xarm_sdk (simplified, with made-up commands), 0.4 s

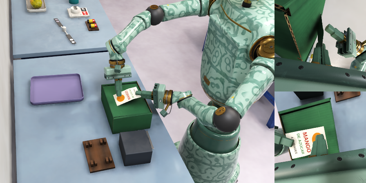R 590 17 936, -2 37 -93, 100 3 -1, 0. L 501 24 927, 85 -51 -14, 17 0 99, 0. Base. Camera 888 1059 1822, -27 -73 -62, -96 27 9
right.set_servo_cartesian([590.5, 16.7, 936.1, -179.3, -21.8, 91.3])
right.set_gripper_position(0)
left.set_servo_cartesian([501.3, 24.2, 927.1, 98.3, 4.9, 59.5])
left.set_gripper_position(2)
base.move(0.0, 0.0, 0.0)

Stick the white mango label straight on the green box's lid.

right.set_servo_cartesian([590.5, 17.0, 909.7, -179.5, -21.8, 91.3])
left.set_servo_cartesian([501.5, 24.7, 906.8, 98.4, 4.9, 59.6])
left.set_gripper_position(0)
